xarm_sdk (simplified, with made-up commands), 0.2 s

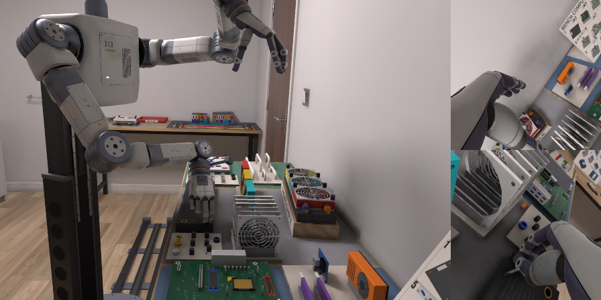R 462 -5 844, 2 -3 -100, 54 -84 4, 0, tips 27 49 119, 24 57 125, 7 56 124, -10 42 57, -22 41 52. L 622 -62 1314, 0 0 -100, -100 0 0, 96, tips 15 12 123, 21 -106 124, 4 -106 125, -13 -107 122, -28 -104 102. Base. Camera 888 -906 1299, -37 90 -22, 92 39 3
right.set_servo_cartesian([461.7, -4.7, 844.2, 177.5, -0.1, 32.9])
right.set_gripper_position(0)
right.move_thumb(27.0, 48.7, 119.4)
right.move_index(23.6, 57.3, 124.8)
right.move_middle(6.7, 55.7, 124.3)
right.move_ring(-10.1, 42.3, 57.0)
right.move_little(-22.0, 40.8, 51.7)
left.set_servo_cartesian([622.5, -61.7, 1314.1, 180.0, 0.0, -90.0])
left.set_gripper_position(850)
left.move_thumb(15.1, 12.0, 123.1)
left.move_index(21.1, -105.7, 124.2)
left.move_middle(4.0, -106.2, 125.3)
left.move_ring(-12.5, -106.9, 121.6)
left.move_little(-28.1, -104.4, 102.2)
base.move(0.0, 0.0, 0.0)

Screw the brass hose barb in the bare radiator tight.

right.set_servo_cartesian([460.7, 0.3, 844.1, 178.0, -0.1, 33.3])
right.set_gripper_position(205)
right.move_thumb(16.4, 26.1, 124.4)
right.move_index(23.5, 66.4, 125.2)
right.move_middle(6.6, 66.9, 125.3)
right.move_ring(-10.0, 39.9, 64.1)
right.move_little(-20.9, 39.3, 56.4)
left.set_servo_cartesian([622.2, -60.8, 1314.2, 180.0, 0.0, -90.0])
